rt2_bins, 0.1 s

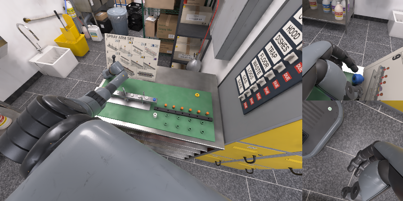R 13 -337 641, -78 0 -62, 62 1 -78, 32, tips 17 23 124, 26 71 125, 6 71 124, -15 71 121. L 526 679 902, 50 36 -79, 72 -68 14, 16, tips 17 -24 123, 26 -69 125, 6 -44 75, -13 -40 67. Base. Head 31 57. Camera 110 35 1559, 46 27 -84, 51 -86 0

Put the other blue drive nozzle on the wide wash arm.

0 128 128 128 128 128 128 172 128 128 128 128 128 128 128 128 128 128 128 128 128 128 128 128 128 128 213 128 128 128 128 128 128 128 128 128 128 128 128 128 128 128 128 128
